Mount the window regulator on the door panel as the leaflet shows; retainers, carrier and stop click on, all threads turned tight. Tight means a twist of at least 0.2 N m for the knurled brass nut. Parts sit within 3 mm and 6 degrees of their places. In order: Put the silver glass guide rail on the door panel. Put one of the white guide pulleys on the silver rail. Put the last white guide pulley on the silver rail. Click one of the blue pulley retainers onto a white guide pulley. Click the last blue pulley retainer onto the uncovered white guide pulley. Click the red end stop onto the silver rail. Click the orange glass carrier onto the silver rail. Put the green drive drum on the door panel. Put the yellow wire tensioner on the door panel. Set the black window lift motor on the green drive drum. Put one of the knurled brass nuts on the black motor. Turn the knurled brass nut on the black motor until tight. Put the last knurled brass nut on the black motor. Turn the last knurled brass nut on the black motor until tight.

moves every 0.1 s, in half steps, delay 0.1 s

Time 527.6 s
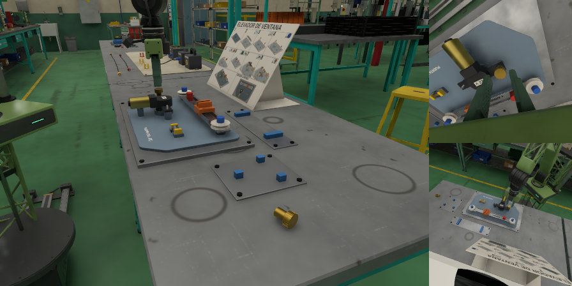C524 R453555473501600500486500599035e376405475

hold
hold
hold
hold
B505495503
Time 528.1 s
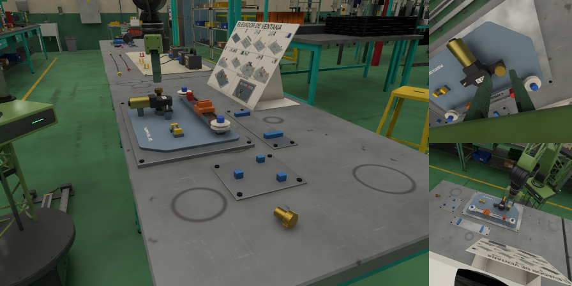C524 R453553473500600500486500599035e374404475

B514485508
B523474514
B531465519
B536458522
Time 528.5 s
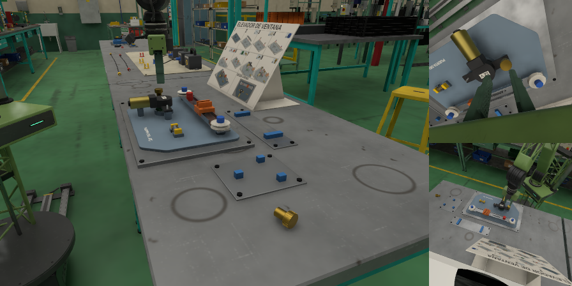C524 R457553469500600500483500599035e377404470

B538454524
B537454524
B534456522
B528461519
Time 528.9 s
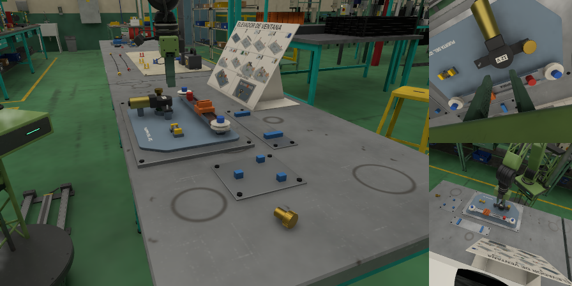C524 R466553457500600500476500597035e387404454

B521470515
B514481510
hold
hold
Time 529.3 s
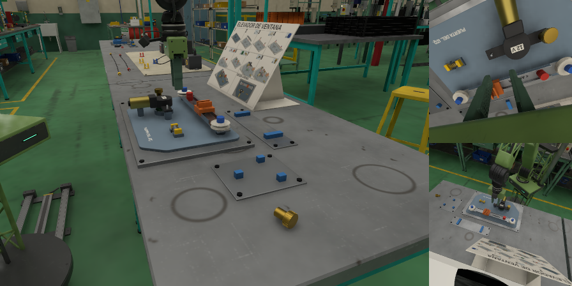C524 R471553451500600500472500596035e393404443

hold
hold
hold
hold
R510500476501490504504
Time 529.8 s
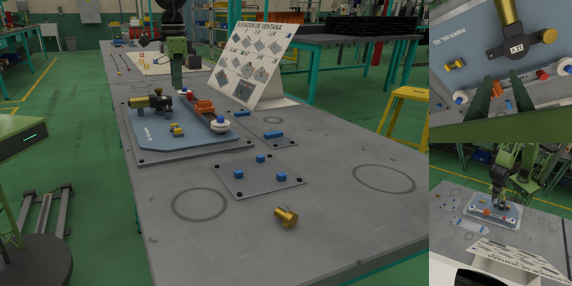C524 R470553451500600500472500596035e393404443

R521500449502480511500
R531502425504470517500
R536500415507464517500
R543500407511462519500
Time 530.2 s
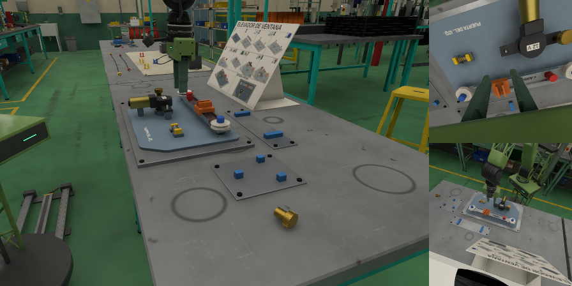C524 R474552442493600501460496591039e398407437

R542500406514460517500
R543500404517458515500
R541498404519458514500
R543500404522458511500
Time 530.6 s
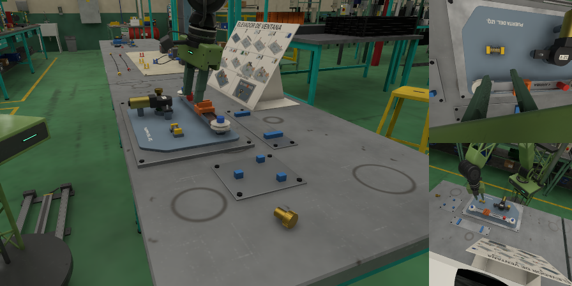C524 R484552421479598508436481574039e410415424

R543500407526456509500
R545498406527456508500
R545500406529458504500
R545500406533458502500
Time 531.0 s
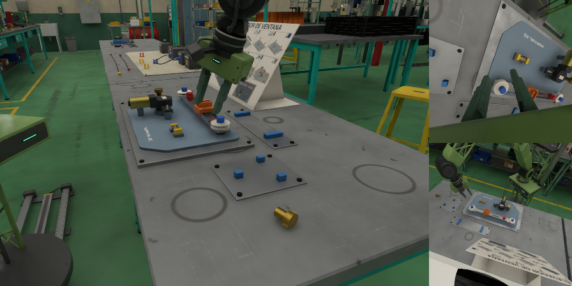C524 R493552400468593517418464544039e421426409

R545498406533456499500
R546500408534456496500
R546500408536456492500
R547500407536456489500
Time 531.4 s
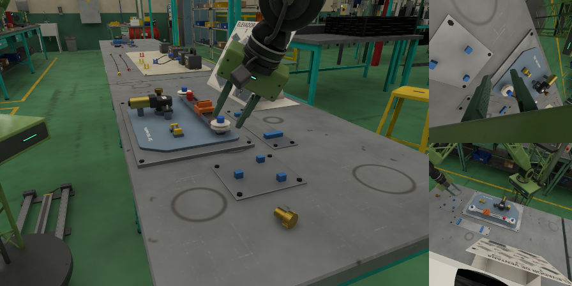C524 R503551380461588529409458506039e432440393

R547500407537456487500
R547498407536456482500
R548500408537456479500
R546506415534458479500
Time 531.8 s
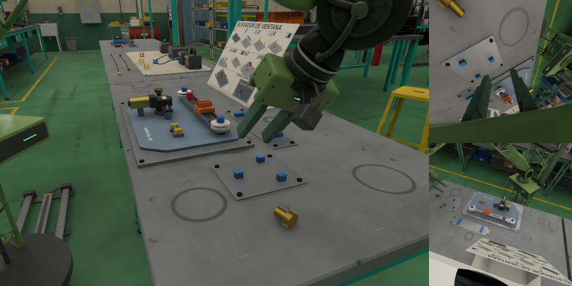C524 R513551359459582539411471465039e440457377

R541514423530462480500
R531524442522470482500
R522540461515480487500
R512550482507490493500
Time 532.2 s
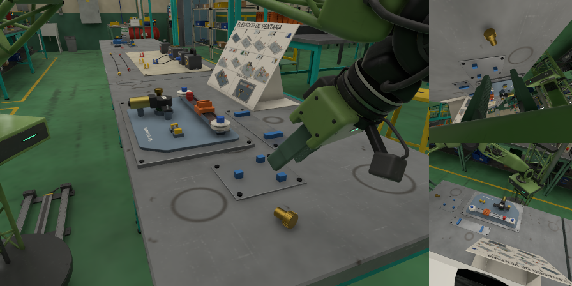C524 R522553342459579545422495438039e447477364

R505558494
R501552502
R500540500
R500522500
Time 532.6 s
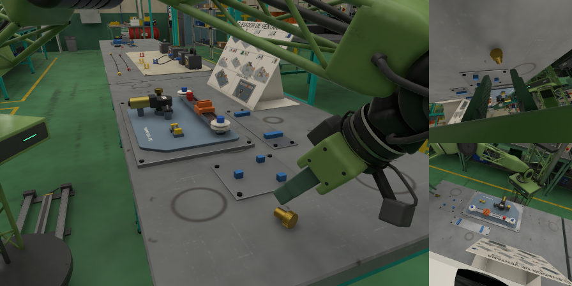C524 R523565340459579546425500434039e450484361

R501508502
hold
hold
R498510501
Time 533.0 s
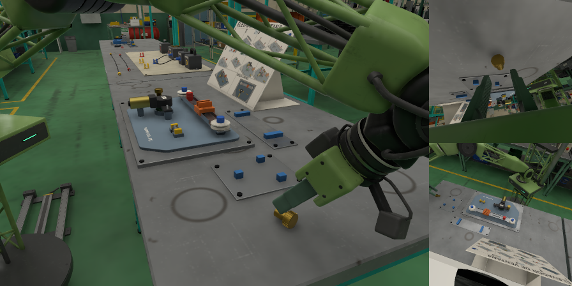C524 R523567340459579546425500434039e450485361

R498520501502502499500
R500530500
R499532498500502500500
R500528500
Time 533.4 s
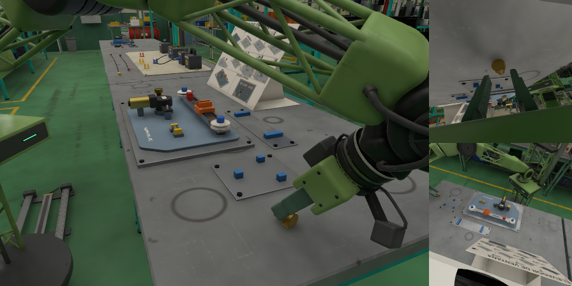C524 R523571340460579547424500435039e451487361

R500520500
R500512500
hold
hold
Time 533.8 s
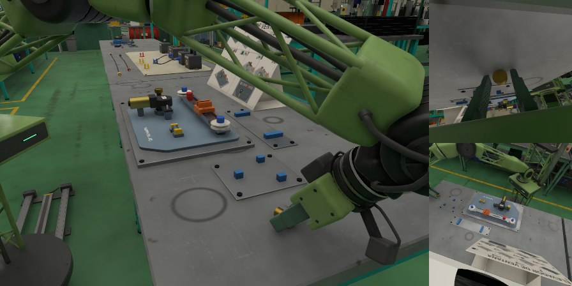C524 R523576340460579547424500435039e451488360

R500500500500500500461
hold
hold
hold
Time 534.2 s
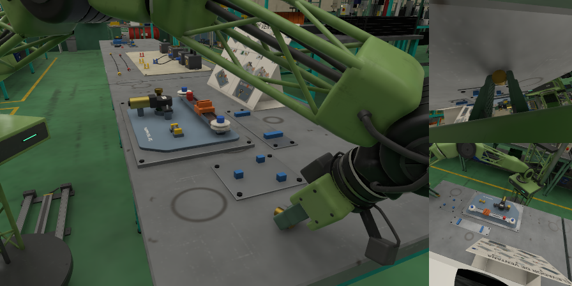C524 R523576340460579547424500435024e451488360

hold
hold
hold
hold
R500480500
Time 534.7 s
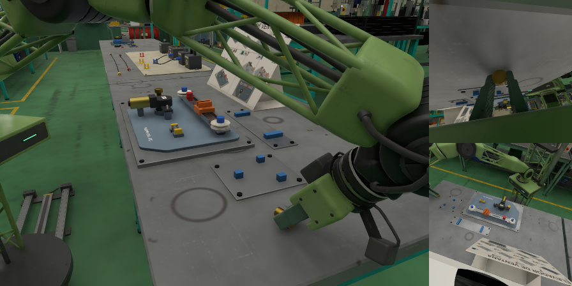C524 R523576340460579547424500435023e451488360

R500458500
R500438500
R500430500
R498426501
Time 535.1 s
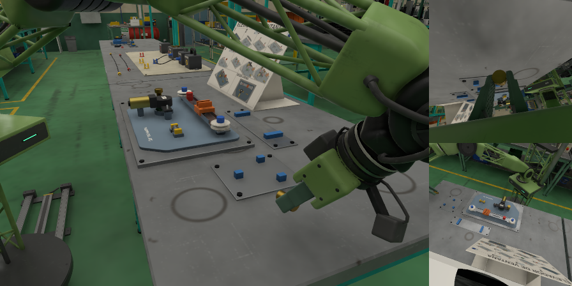C524 R523566340460579547424500435023e450485361

R496426505502498499500
R489436520508488494500
R479452536518476490500
R469470558526462485500
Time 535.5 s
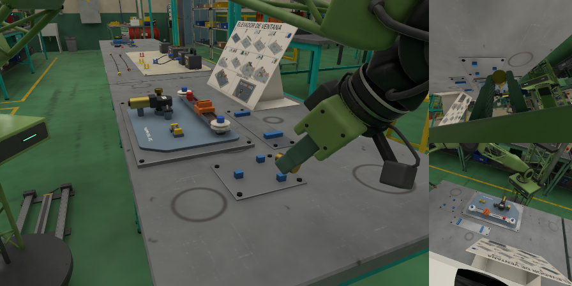C524 R521552343460578548428505431023e447477363

R456482574534452479500
R450490586540446473500
R446496588543442470500
R449498591542442469500
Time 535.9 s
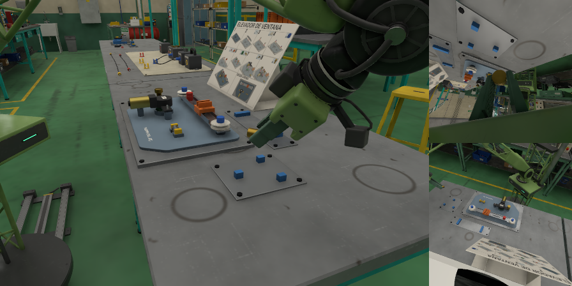C524 R512548359455573552461536415023e443464371

R449496591543444468500
R448496590544444465500
R448498590544446465500
R448498590544446465500
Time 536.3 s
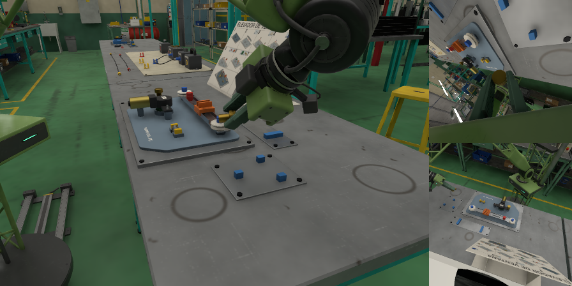C524 R500548379450568554510566426023e438452381

R448498590543446463500
R448498590544446462500
R450496590544448462500
R450498590544448462500
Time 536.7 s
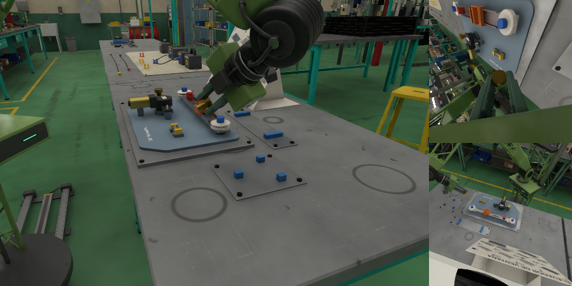C524 R489548399446564555553576463023e433442392

R448498590544448462500
R449498588544448462500
R450500586544446462500
R449500588546446461500
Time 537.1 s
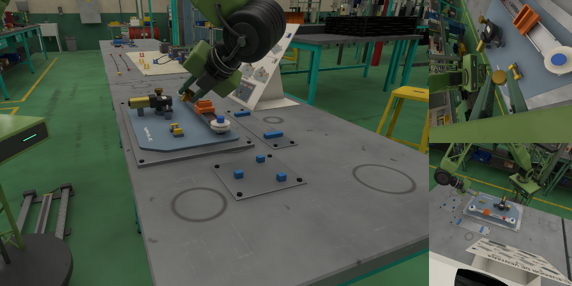C524 R479547416443562554577564507023e429434404

R449498588546448461500
R450498586544448462500
R452502582543450463500
R460512569537456469500
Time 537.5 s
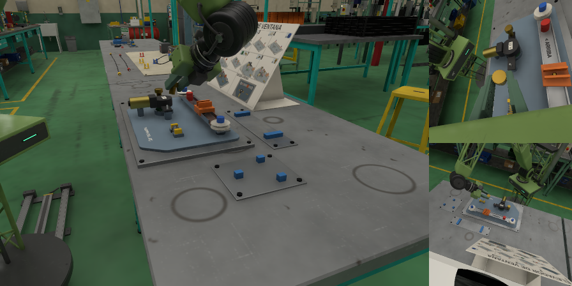C524 R468547435440561551578529556023e424427416

R470522552529466475500
R483528531517480486500
R491528516508492494500
R498524504503498498500
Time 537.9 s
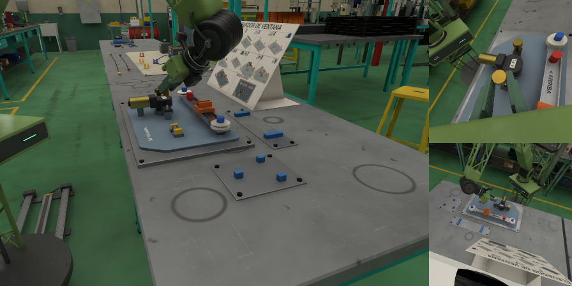C524 R460552448438562549563501578023e423426423

R500514500
R502506499
hold
hold
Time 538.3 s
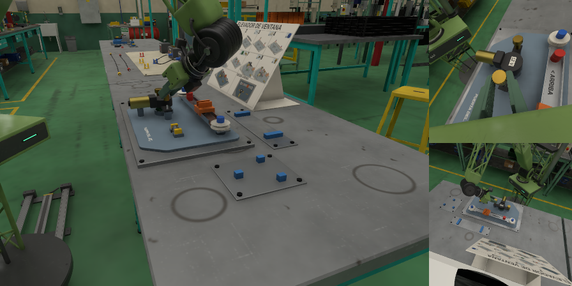C524 R460555448439562549563500578023e425427423

hold
R500506500
R500510500
R500512500
R500510500
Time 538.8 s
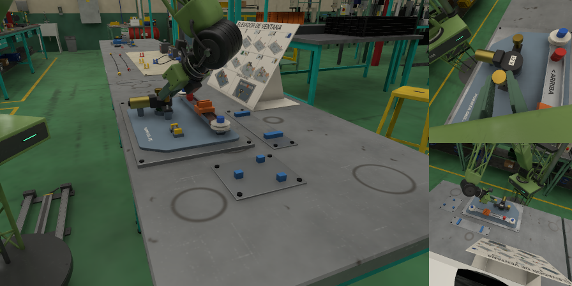C524 R460556448439562549563500578023e426428423

R500508500
R500508500
R500508500
R500510500
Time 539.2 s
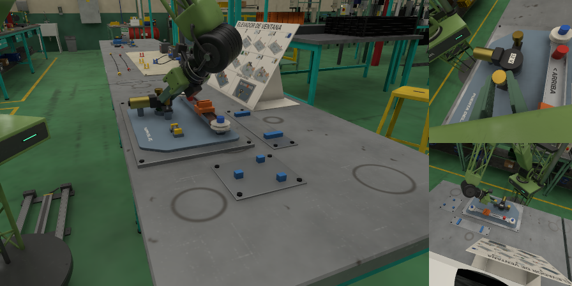C524 R460558448439562549563500578023e427429423

R500510500
R500508500
hold
hold
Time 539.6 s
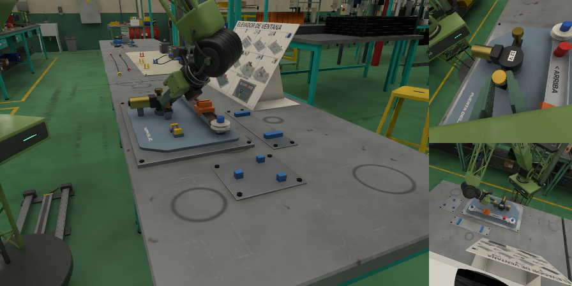C524 R461561448438562549563500578023e429430423

R500502500500500500511
hold
hold
hold
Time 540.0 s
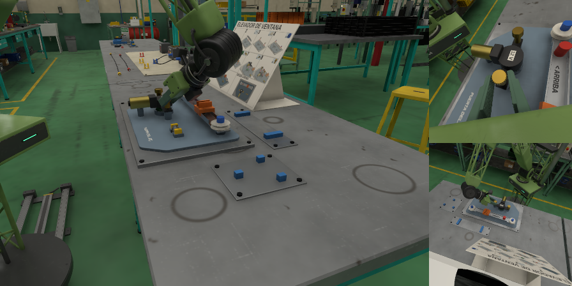C524 R461561448439562549563500578033e429431423

R500500500497500495500
R502502499490500485500
R499502498481500476500
R502504499475500471500
